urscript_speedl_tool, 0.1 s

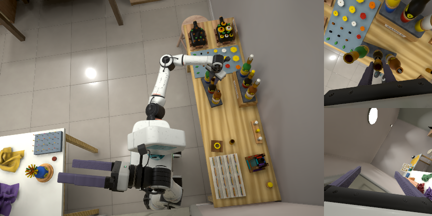R -329 671 62, -97 -24 8, -20 91 36, 128. L 196 1496 714, -1 100 -1, 69 0 -72, 31. Base. Camera 1694, -10 94 33, 99 10 0

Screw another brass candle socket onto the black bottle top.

speedl(in_tool([0.000, 0.000, 0.000, 0.00, 0.00, 0.00]), a=5) # right
rq_move(0) # right
speedl(in_tool([0.018, -0.001, 0.018, 0.00, 0.00, 0.00]), a=5) # left
rq_move(255) # left
set_base([0.000, 0.000, 0.00])
